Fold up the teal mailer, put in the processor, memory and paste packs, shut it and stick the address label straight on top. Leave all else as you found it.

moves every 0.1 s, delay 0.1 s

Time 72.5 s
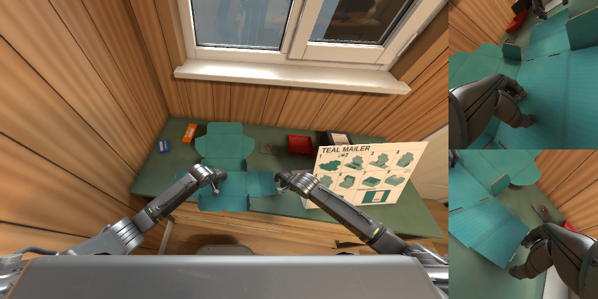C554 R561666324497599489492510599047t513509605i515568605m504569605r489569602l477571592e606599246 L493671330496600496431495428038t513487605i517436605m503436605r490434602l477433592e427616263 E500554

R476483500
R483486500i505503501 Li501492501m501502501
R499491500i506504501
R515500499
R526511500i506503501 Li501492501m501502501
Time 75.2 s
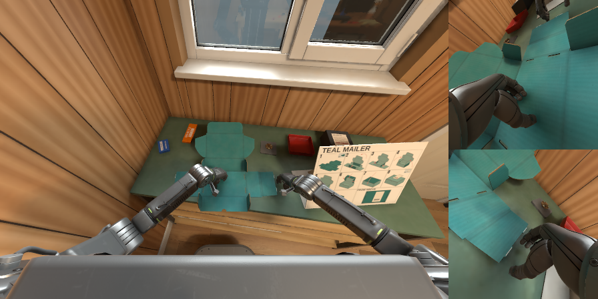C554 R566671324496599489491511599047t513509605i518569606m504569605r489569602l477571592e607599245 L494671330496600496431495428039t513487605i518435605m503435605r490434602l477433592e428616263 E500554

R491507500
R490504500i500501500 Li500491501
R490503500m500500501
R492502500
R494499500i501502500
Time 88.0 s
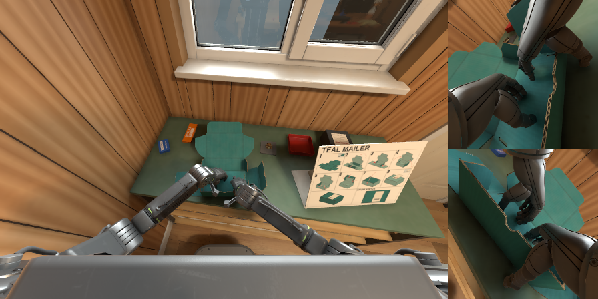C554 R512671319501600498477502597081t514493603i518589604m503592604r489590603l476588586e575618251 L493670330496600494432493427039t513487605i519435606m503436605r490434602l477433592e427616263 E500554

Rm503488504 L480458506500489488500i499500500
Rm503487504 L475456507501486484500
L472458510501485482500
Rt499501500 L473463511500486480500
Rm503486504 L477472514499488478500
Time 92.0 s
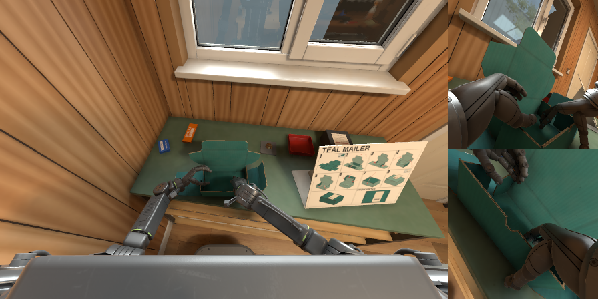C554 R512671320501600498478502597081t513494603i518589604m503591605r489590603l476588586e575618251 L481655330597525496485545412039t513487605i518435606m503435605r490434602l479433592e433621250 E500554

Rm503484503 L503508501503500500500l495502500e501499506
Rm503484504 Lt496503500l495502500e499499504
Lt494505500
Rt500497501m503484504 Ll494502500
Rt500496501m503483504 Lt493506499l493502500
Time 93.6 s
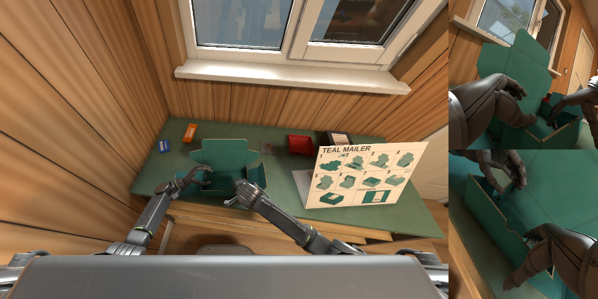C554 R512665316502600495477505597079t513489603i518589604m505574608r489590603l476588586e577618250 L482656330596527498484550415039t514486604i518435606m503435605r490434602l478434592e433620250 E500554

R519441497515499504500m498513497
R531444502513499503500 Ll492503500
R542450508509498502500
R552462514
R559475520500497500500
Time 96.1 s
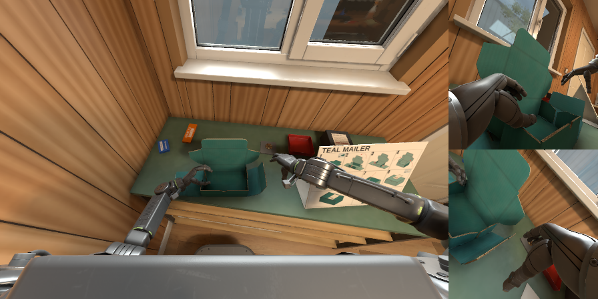C554 R554636328498600507469493595081t513489603i518589604m503589605r489590603l476588586e620575259 L482656330596527498484549414039t513487605i518435606m503435605r490434602l478432592e432620250 E500554

Re502486510 Ll494503500
hold
hold
Ll495503501
hold
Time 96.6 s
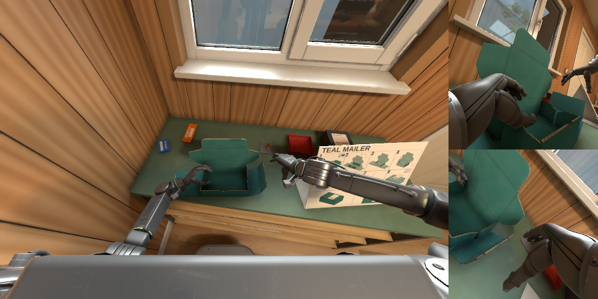C554 R554636328498600507469493595081t513489603i518589604m503589605r489590603l476588586e621570262 L482656330596527498484549414039t513487605i518435606m503435605r490434602l478432592e432620250 E500554

Ll494503501
Lt490507498l494503500
Rt500501500i500499500m500499500r500499500l500499500 Ll495503500
R505506497499500500500t500506501i500494501m500493500r500493500l500495503 Ll495503500
R513514492497500499500t500512501i500489501m500488500r500488500l500492504
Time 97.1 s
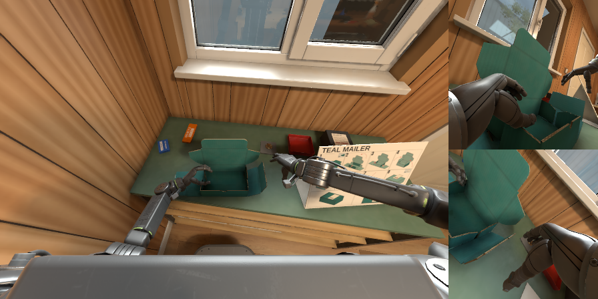C554 R554636328498600507469493595081t513490603i518589604m503589605r489590603l476587586e621570263 L482656330596527498484549415038t513486604i518435606m503435605r490434602l478433592e432620250 E500554

R516525490495500498500t500515501i500486501m500488500r500489499 Lt490508499
R513532490493500498500t500513500i500488500m500488500r500490499l501492503 Ll494502501
R504537493492500497500t500505500i500498500m500498500r500494500l501494502 Lt490508499
R496538496492500497500i500501500m500499500r500497500l500494502 Ll495502501
R490533498497499498500t500503500i500497500m500496500r500496500l500495501 Ll494503500
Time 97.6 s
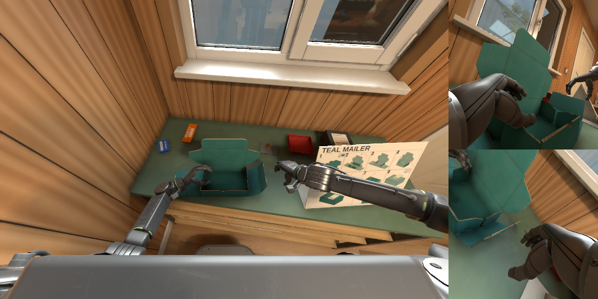C554 R559645324500600501469499595053t513507604i518572606m503573605r489574602l477576591e621571261 L481656330596528498484549415039t513487605i518435606m503435605r490434602l478432592e432620250 E500554

R486525498504498499500t500513499i500493500m500496500
R484519497509498500500t499500500i500501500m500499500r500499500l500499500 Lt491508499
R482515496512497501500t500499500i500499500m500498500r500499500
R482511497514496501500
R482508498515495501500 Lt491507498l495502501
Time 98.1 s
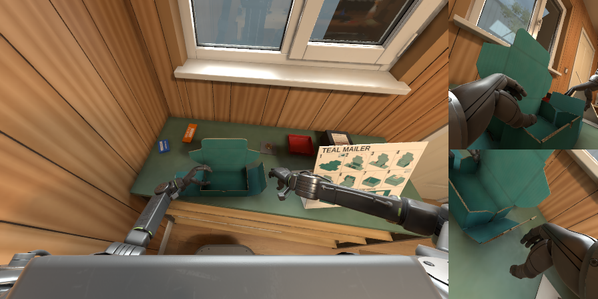C554 R553656323501600506466494594048t512510604i518570606m503570605r489570602l477572592e617580261 L482656330596527498484549415040t513488605i518435606m503435605r490434602l478433591e432620250 E500554

R482506499515494501500 Lt491506498
R482506499515494501500 Ll494502501
R483505500516493501500
R482504501516492501500
R483504501517492501500e492516490
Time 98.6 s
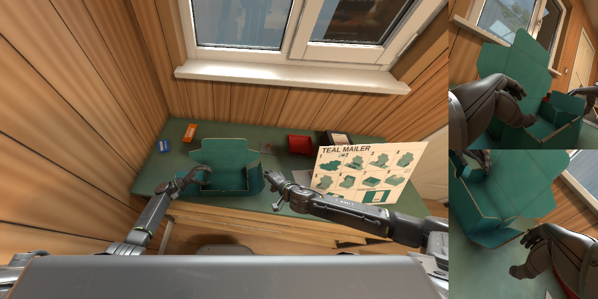C554 R547658323498596527459474588046t513510604i518569606m503569605r489570602l477572592e614587257 L482656330596527498484549415038t514486604i518435606m503435605r490434602l478432592e432620250 E500554

R483504502517492500500e491517490 Lt491508499l495504500
R483503502516492500500
R483502502515491500500 Lt491508499
R483501502514491499500 Ll494503501
R484501502514491499500i500500499
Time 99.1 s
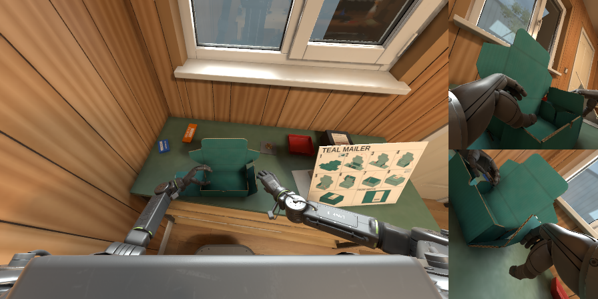C554 R541658325494589545451458576046t513510604i517569606m503569605r489570602l477572592e611592254 L482656330596527498484550415039t514487605i518435606m503435605r490434602l478433591e432620250 E500554

R485499503513491499500
R487497504513491499500i501501500
R488495504513490499500
R489494504513490499500 Lt492508499l495503500
R487494505512488498500i501502500
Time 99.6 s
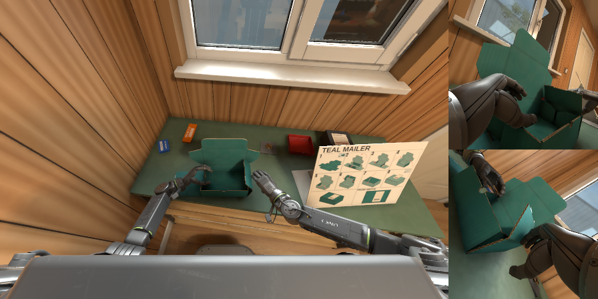C554 R535657326487578561441444559046t513510604i518568605m503569605r489570602l477572592e608597251 L482656330596527498484550415039t514487605i518435606m503435605r490434602l478433592e432620250 E500554

R484495506510485496500 Ll494502500
R480497506508484494500 Ll494502501
R478501504506483493500
R477505504503483491500
R479507505500483488500
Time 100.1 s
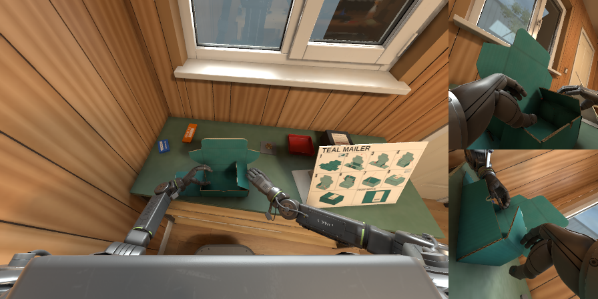C554 R529655328480571567429442540046t513510604i518569605m503569605r489570602l477572592e606598254 L482656330596527498484550415040t514487605i518435606m503435605r490434602l478432592e432620250 E500554

R483508507498485486500
R488507506498488485500i500500501e495501512 Lt492507499
R490506506498491486500
R491505505498492487500
R492506506498491485500i500499500
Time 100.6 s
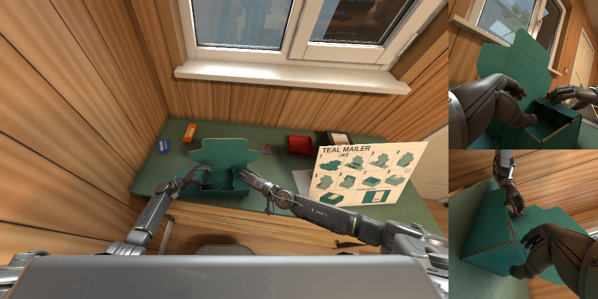C554 R523658330480575563414456526047t513510604i518571606m503569605r489570602l477572592e604598259 L482656330596527498484550415040t514487605i518435606m503435605r490434602l478432592e432620250 E500554

R494508507498488482500i500499500
R497508507499488482500i501498500 Lt492506498
R499508506499490483500
R499507506500492485500 Ll494503500
R499506506500493486500
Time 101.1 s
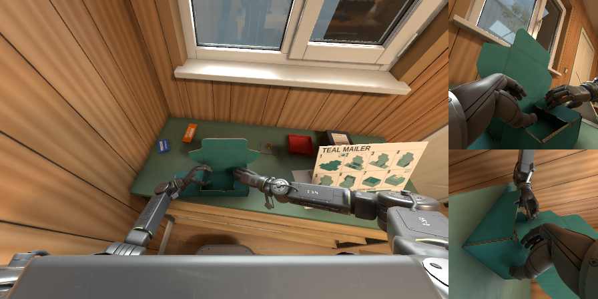C554 R521660332489579560403477512047t513509604i518569606m503569605r489570602l477572592e603587279 L482656330596527498484550415038t515485604i518435606m503435605r490434602l478432592e432620250 E500554

R499507506499492484500 Lt491509499
R498508507499490482500i500499499
R500507507499492484500
Lt492511500l496502501
Lt497501500i500502499m500501499l498500500
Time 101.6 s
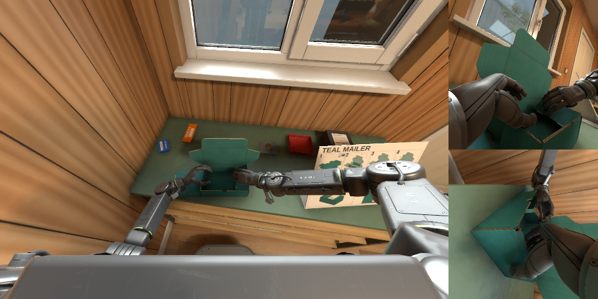C554 R521663333497580559400495502047t513510604i518569605m503569605r489570602l477572592e598579290 L482656330596527498484550415038t515486604i518435606m503435605r490434602l478433592e432620250 E500554

Lt498493499i500505499m500503499
Ri500500501 L500507498t497489498i500506499m500503499l497501500
Lt495495499i500502500m500501500
Ri500499501 Lt495501500i500498500
R501501501501500500500t500504500i500499500m500496500r500496500l500497500 Lt495506501i500496501m500499501
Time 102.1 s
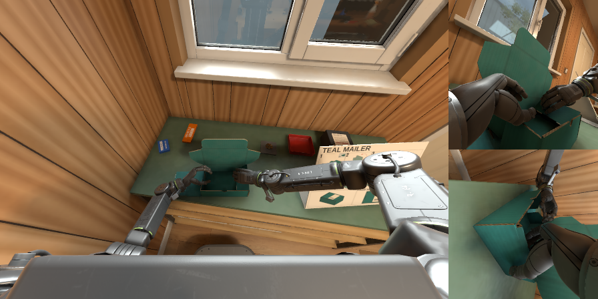C554 R521663334500581559400500500047t513510604i518570605m503569605r489570602l477572592e597577293 L482656330596527498484550415025t518476603i518441605m503438604r490434602l481431591e433620250 E500554

R508502500502500500500t500505500i500500499m500495500r500495500l500496500
R514504500504500500500t500505500i500501500m500495500r500495500l500496500 Lt495506501i500498500m500499500
R516506500507500500500t500504500i500499500m500495500r500495500l500496500 Lt495506501m500499500
R515507500508500500500t500504500i500499500m500499500r500495500l500496500 Li500499500
R511507499508500500500t500504500r500495500 Lt495505500
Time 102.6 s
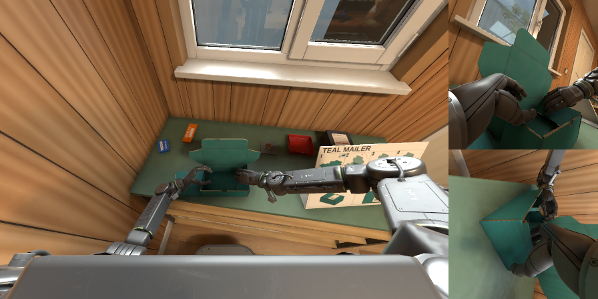C554 R525664334499578563400499500040t513515604i518572605m503565606r489563602l477566592e600580288 L482656330596527498484550415032t518480604i518436605m503436605r490434602l481431591e433620250 E500554

R508506499508500499500t500504500r500495500l500496500
R504505499507501499500t500504500i500499500m500498499r500495500l500496500 Lt495505500
R502504499507501500500t500504500m500498499r501500500l500496500
R502504500505501500500t500504500m500499499r501500500l500496500e500507493
R502503500504500500500t500504500l500495500e500505496
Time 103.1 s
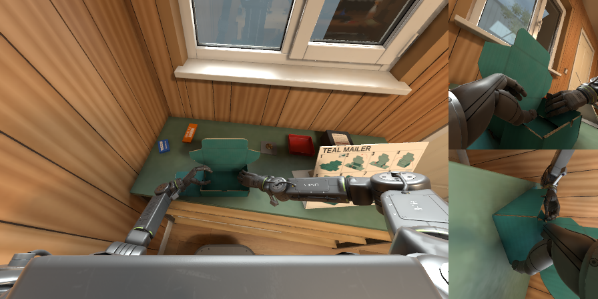C554 R527666334500571570400500500036t513521604i518573605m503568605r489561603l477560592e602585283 L482656330596527498484550415032t517480604i518436605m503436605r490434602l481431591e433620250 E500554

Rt500503500m501499500l500495500
Rt500503500m501500500l500494500
Rt499503500l500494500
Rl500494500
Rt500503500l501499499
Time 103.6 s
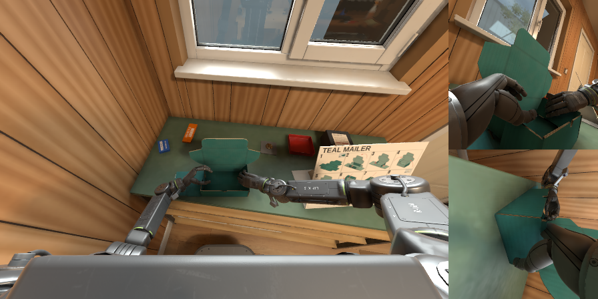C554 R527666334500569572400500500032t513526604i518574605m504569605r489562603l476553592e602585282 L482656330596527498484550415032t517481604i518436605m503436605r490434602l481431591e433620250 E500554

Rt500504500l501500499
hold
Rt500504500
Rt500503500
Rt500504500
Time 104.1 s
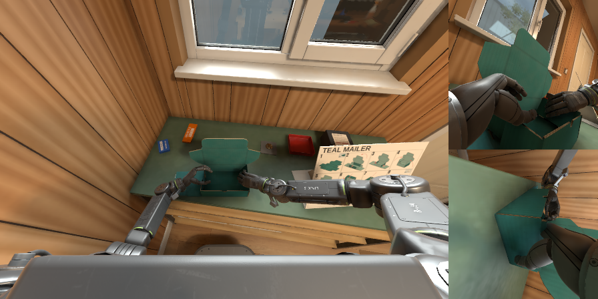C554 R527666334500569572400500500027t513531605i518574605m504569605r490562603l476553592e602585282 L482656330596527498484550415032t517481604i518436605m503436605r490434602l481431591e433620250 E500554

Rt500504500
Rt500504500
Rt501506497i500494500m500498499r500503499l501513500
Rt502518491i500487500m500494499
R501502500t504528483i499480498m500490498r500501500
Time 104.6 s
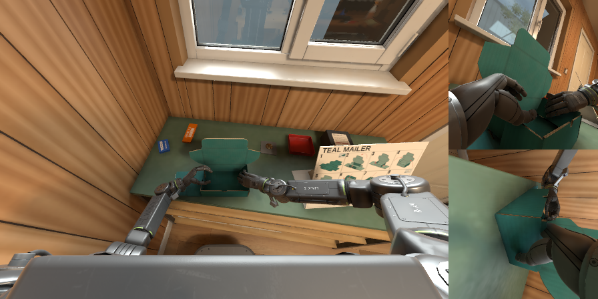C554 R527666334500569572400500500023t513536604i518573605m504569605r489564602l477560592e602585282 L482656330596527498484550415032t517481604i518436605m503436605r490434602l481431591e433620250 E500554

Rt504528483i499479498m500489498r500497500
Rr500496499l500499500
Rr500498500
Ri500482497r500501500
Rl500499500
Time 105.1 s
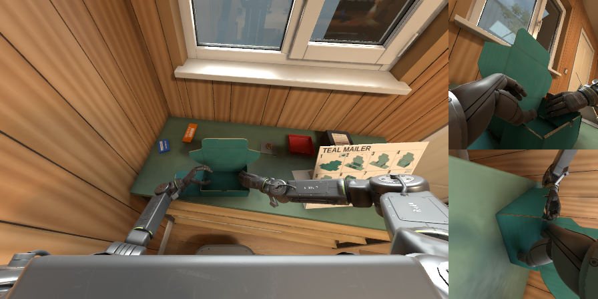C554 R527666334501570572400500501017t512538603i517570605m503566605r489563602l477565592e602585283 L482656330596527498484550415032t517481604i518436605m503436605r490434602l481431591e433620250 E500554

R500502500
Rr500498500
hold
R500503500
R500504500t505527484r500501500l500501500
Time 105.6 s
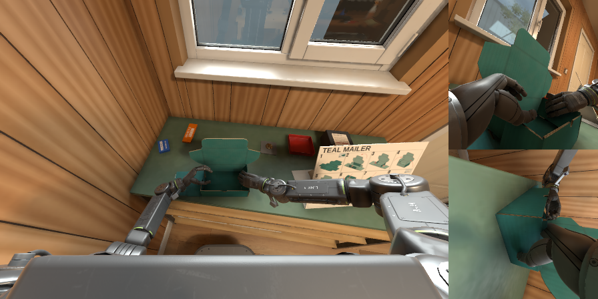C554 R527666334501570572400500501017t512538603i518569605m503566605r489562602l477564592e601585283 L482656330596527498484550415032t517481604i518436605m503436605r490434602l481431591e433620250 E500554

R500506500
R500507500
R500508500t506527484r500499500
R500509500t506528483r500498500l500499500
R500510500
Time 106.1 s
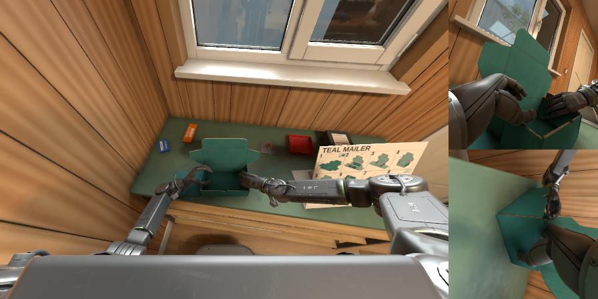C554 R527667334501570571400500502016t511538603i518568605m503565605r489563602l477565592e601585283 L482656330596527498484550415032t517480604i518436605m503436605r490434602l481431591e433620251 E500554

R500511500r500501500
R500512500
hold
hold
Rr500498500l500501500
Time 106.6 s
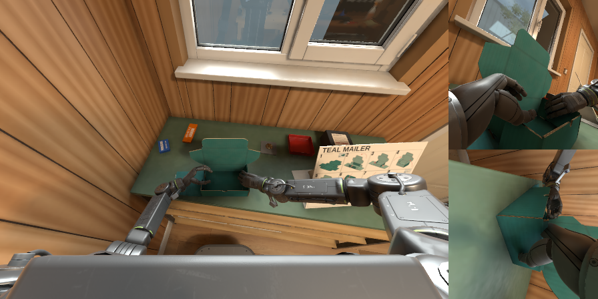C554 R528667334502572570400501503013t509538603i518565605m503563605r489563602l477564592e601585284 L482656331596527498484550415032t517480604i518436605m503436605r490434602l480431591e434621251 E500554

R501501502499500500500 L501501502500500500500
R501502502499501501500r500499500
Rr500502500
Rt508526484l500499500
Rr500499500
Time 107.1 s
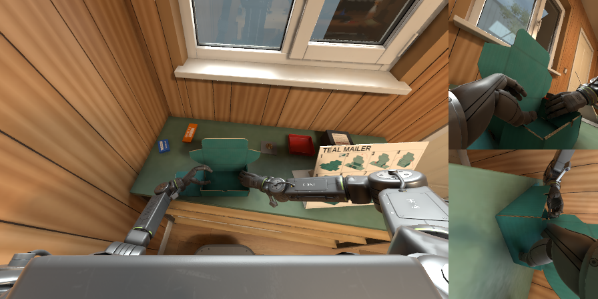C554 R528667334504573568400501504012t510540602i518566605m503564605r489563602l477565592e601584285 L482656330596527498484550415035t516483605i518436605m503436605r490434602l480432591e433620250 E500554

Rr500497500
L500503500499500499500
Rt507526484r500501500l500501500 L501505499
L501506498498500498500
L501507498
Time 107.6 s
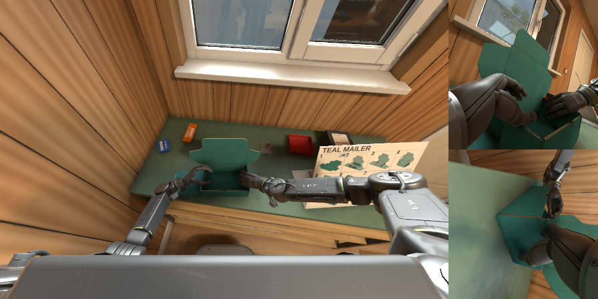C554 R528667334504572569400501504012t510540602i518566605m503564605r489563602l477565592e601584284 L482656330596527498484550415034t516482605i518436605m503436605r490434602l480432591e433620250 E500554

Rr500499500 L501508498498500498500
hold
hold
hold
R499503501501498501500
R499506501504496501500t505520489i499490499m500496499r500501500
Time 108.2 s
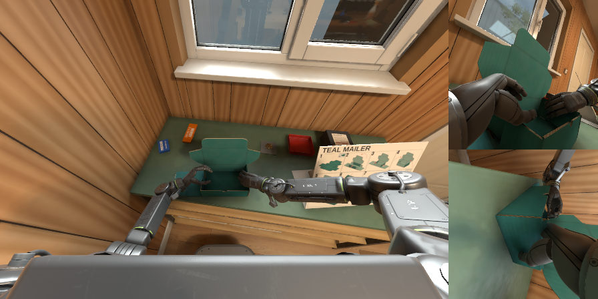C554 R528667334504572569400501504012t510540602i518565605m503564605r489563602l477565592e601584285 L482656330596527498484550415032t517480604i518436605m503436605r490434602l481431591e433620251 E500554

R499510501506494502500t504516492i499493499m500497499
R499511501506494501500t504513494i499494500m500498500
R500511501505495501500t504512495i500496500m500499500
Rt504511496i500498500m500501500r500499500
Rt504510496
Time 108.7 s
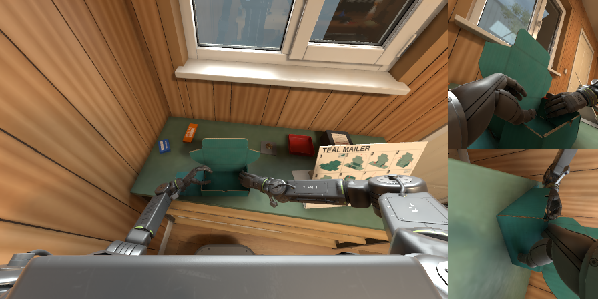C554 R528667335501570571400501500015t510537603i518565606m503564605r489564602l477565592e602585284 L482657331596526498484550415031t517479604i518436605m503436605r490434602l481431591e434621252 E500554

Rt504510496i500499499
Rt503509496r500501500
Rt503509497i500498500
Ri500498500
hold
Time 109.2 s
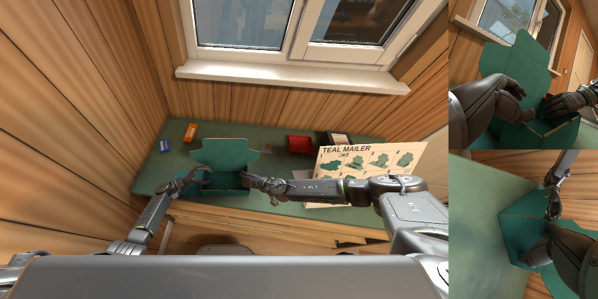C554 R527667335500570572400502498018t511535604i518567605m503565604r489564602l477565592e602585284 L482656331596526498484550415031t517479604i518436605m503436605r490434602l481431591e434621252 E500554

Rt502509497
Rt503512495i500496500r500499500
Rt504522489i500490499m500496499r500498500
Rt506530482i500485497m500494498l500499500
R501511500m500494499r501500500
Rt506531482i499486497m500495499r500497499
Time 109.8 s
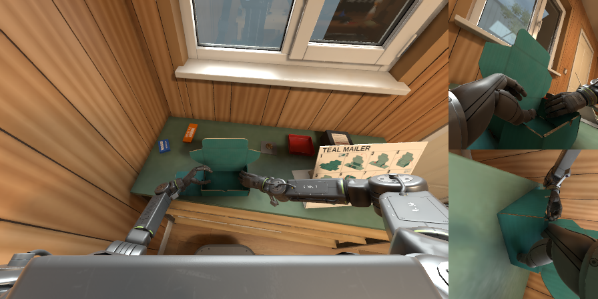C554 R528667335500569573400503498012t512537603i518563605m503561603r489562602l477564592e602585285 L482656331596526498484550415031t517479604i518436605m503436605r490434602l481431591e434621252 E500554

Rl500499500
hold
Rr500500501l500499500
Rr500501501l500499500
Rr500502500
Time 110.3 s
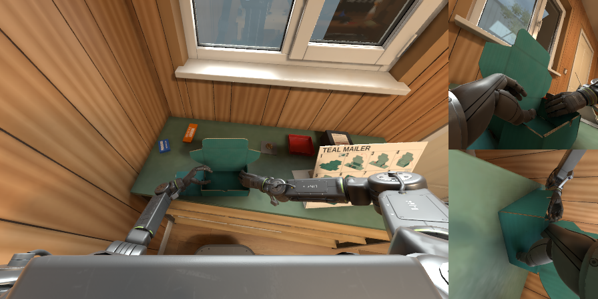C554 R528666335501567574400505496011t514537604i517561605m503559603r489561602l477563592e602584285 L482656331596526498484550415031t517479604i518436605m503436605r490434602l481431591e434621252 E500554

Rr500502500
hold
Rr500498500
Rt503528484i500491498m500498500l500501500
Rt502523488i500494499m500500501r500499500
Rt502519491i500496500m500501501r500502500
Rt501517493i500498500m500502500
Rt501515494i500499500
R501513500t501513495m500502500r500499500
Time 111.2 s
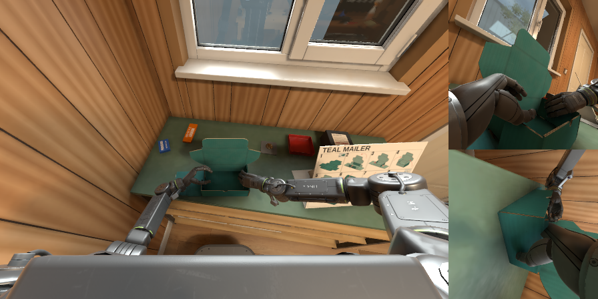C554 R528666335501568573400504497012t513536604i518562605m503561604r489562602l477564592e602585285 L482656331596526498484550415031t517479604i518436605m503436605r490434602l481431591e434621251 E500554

Rt501512495i500499500
Ri500499500
Rt502511496i500499500r500501500
Ri500499500
hold
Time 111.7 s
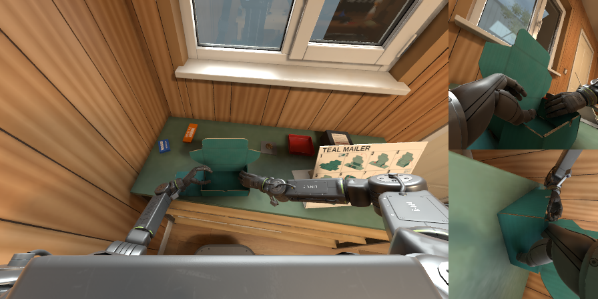C554 R527667335500569572400502498015t512536604i517564605m503563604r489561602l477564592e602585284 L482656331596526498484550415031t517479604i518436605m503436605r490434602l481431591e434621251 E500554

Rt502510496i500499500m500501500
Rr500499500
hold
Rt503513495i500497500m500499500
Rt504523488i500491498m500496499l500499500
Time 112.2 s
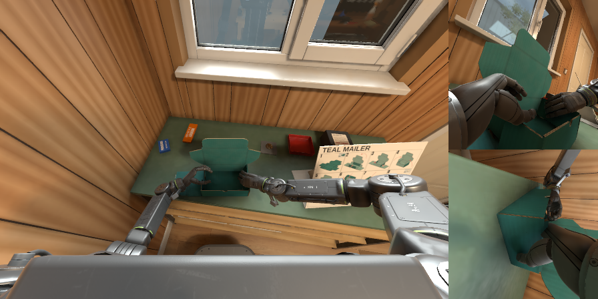C554 R527667335500570572400502499016t511536604i517565605m503563604r489561602l477564592e602585284 L482656331596526498484550415031t517479604i518436605m503436605r490434602l481431591e434621251 E500554

R501511500t506532482i500485497m500493499
Rt506532481
R501511500t506532481i500487497m500495499r500496499l500498500
hold
Rr500499500l500499500
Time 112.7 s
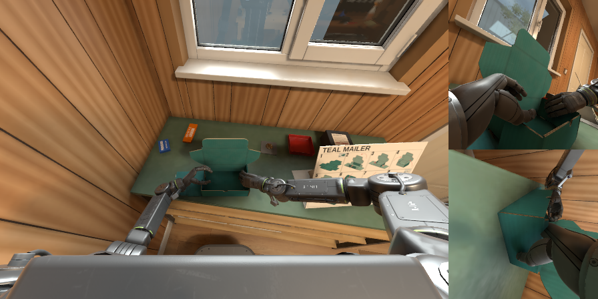C554 R528666335501568573400504497010t513537604i518560605m503559604r489560602l477562592e602585285 L482656331596526498484550415031t517479604i518436605m503436605r490434602l481431591e434621251 E500554

Rr500503501l500501500
Rl500502500
hold
Rr500499500l500499500
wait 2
R501513499t503526486i499493499m500499500r500501500l500501500
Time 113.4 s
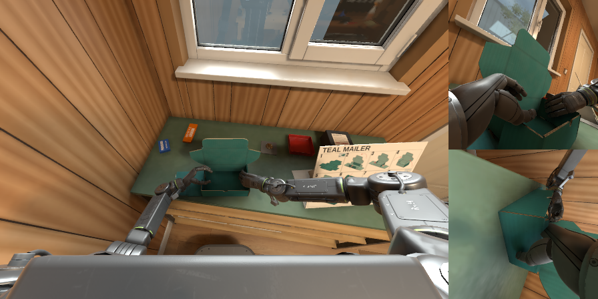C554 R528666335501567574400506497009t514537604i518560605m503558604r489560602l476561592e601584285 L482656331596526498484550415031t517479604i518436605m503436605r490434602l481431591e434621251 E500554

Rt502522489i499496499m500501500r500502500
Rt501519491i499497499
Rt501517493i500499500m500502500r500499500
Rt501515494i500499500
Rt501514495i500499500
Rt501513495i500499500m500501501r500501500
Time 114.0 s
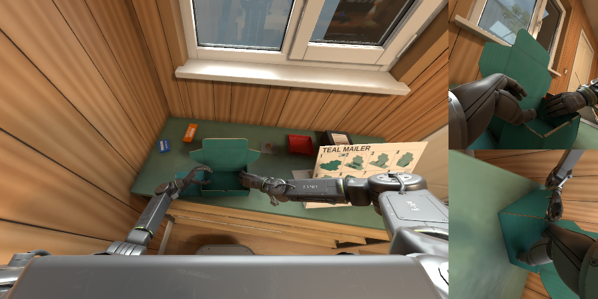C554 R528666335501568573400504497013t513536604i517562605m503561604r489560602l476563592e602585285 L482656331596526498484550415031t517479604i518436605m503436605r490434602l481431591e434621251 E500554

hold
Rt502512495i500499500
R501512500
Rt502511496r500499500
hold
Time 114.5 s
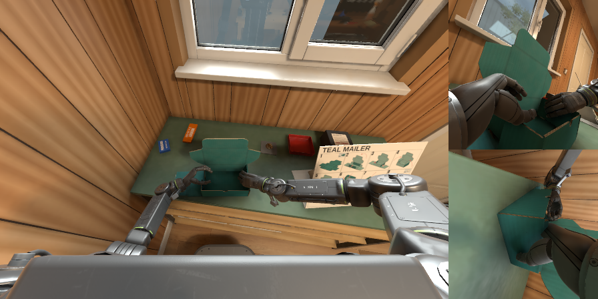C554 R528667335501569572400502498014t512536604i517564605m503562605r489561602l476563592e602585284 L482656330596526498484550415031t517479604i518436605m503436605r490434602l481431591e434621251 E500554

Rt502514494i500497499m500499499
Rt504525488i500491499m501496499l501499500
R501511500t506533481i500486497m501494498
Rt506533480
R501511500t506534480i500487496m500494498r501495499l500499500
Ri500488497
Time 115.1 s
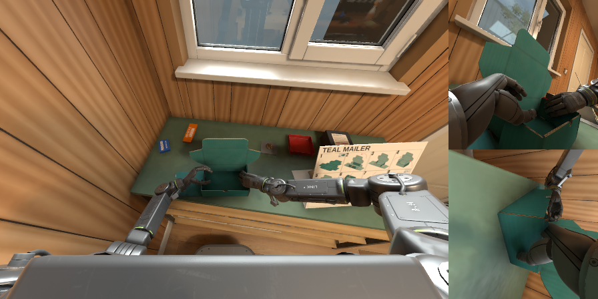C554 R528666335501568574400504497009t513537604i517559605m504558604r489560602l477562592e602585285 L482656330596526498484550415031t517479604i518436605m503436605r490434602l481431591e434621251 E500554

Rr500498499
Rr499503501l500499500
Ri499489497l500498500
Rm500497499r500501500l500499500
hold
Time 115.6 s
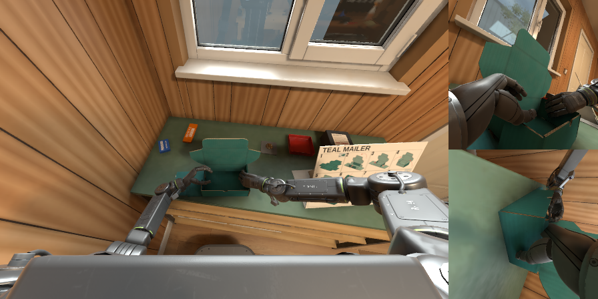C554 R528666335501566575400506496008t514538604i518559605m504557604r489559602l477560592e602584285 L482656331596526498484550415031t517479604i518436605m503436605r490434602l481431591e434621251 E500554

Rl500501500
Rr500498500
Rt503531482i500491497m500498499
R501513499t502526487i500494499m500499500r500501500
R501514499t501522489i500496499m500501500r500503500
Rt501519492i499498500
Rt501517493i499499500m500501501r500499500
Rt501516494i500499500m500501501r500499500
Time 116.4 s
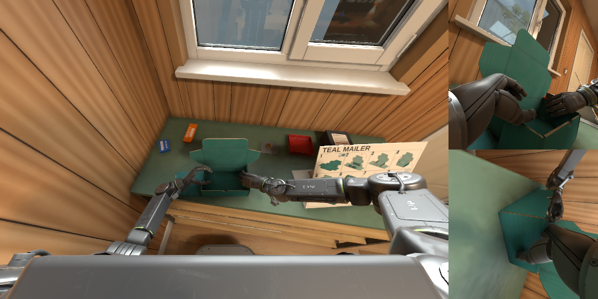C554 R528666335501567574400505497011t513536605i517560605m504559604r490559602l477561592e602585285 L482656331596526498484550415031t517480604i518436605m503436605r490434602l481431591e434621251 E500554

Rt501515494i500499500
Rm500501500
Rt501514495i500499500
hold
Rt501513495
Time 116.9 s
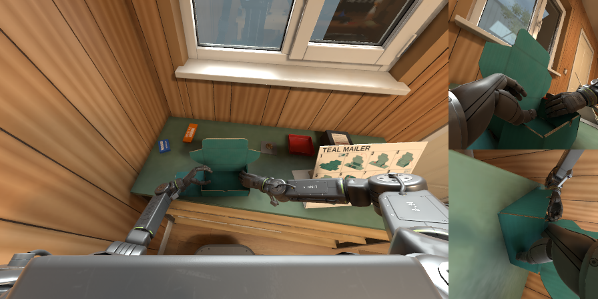C554 R528667335501568573400503498013t512536605i517562605m504561605r490558602l477561592e602585284 L482656331596526498484550415031t517480604i518436605m503436605r490434602l481431591e434621251 E500554

hold
Rt502513495
Rt501510497i500499500
Rt501503499
Rt500499500i500501500m500501500
Rt500499500i500501500m500502500r500502500l500502500
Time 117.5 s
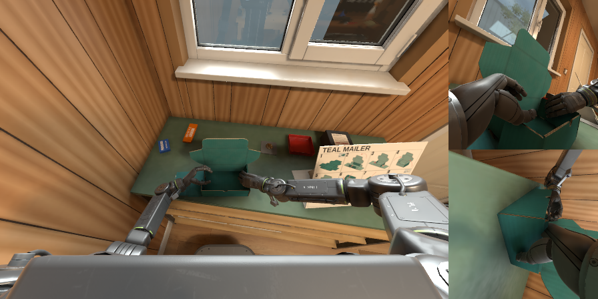C554 R528667335500569572400502498015t511534605i517563605m504561605r490558602l477561592e602585284 L482656330596526498484550415031t517480604i518436605m503436605r490434602l481431591e434621251 E500554

Rt500499500i500502500m500502500r500503500l500503500
Rt501499500i500502500m500503500r500503500l500503500
Rt501494499i500505500m500506500r500506500l500506500
Rt501481498i501511500m500512500r500511500l500510500
Rt501481499i501511500r500508500l500508500
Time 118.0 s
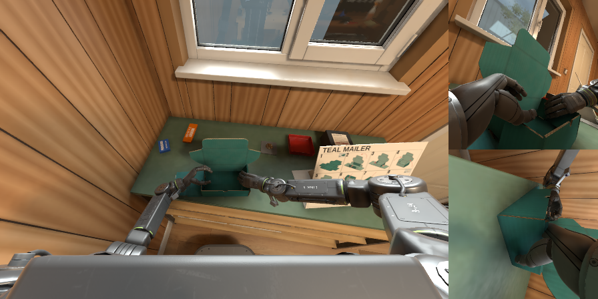C554 R527667335500571571400501499032t512526605i517572606m504570605r489566602l477569592e602586283 L482656330596526498484550415032t517480604i518436605m503436605r490434602l481431591e434621251 E500554

Rt500487499i501508499m500504500r500503500l500502500
Rt500495500m500499500r500498500l500499500
Rm500497500r500497500l500496500
Ri501499500m500496500r500496500l500498500
Ri500496500l500498500
Ri500496501m500496500l500498500
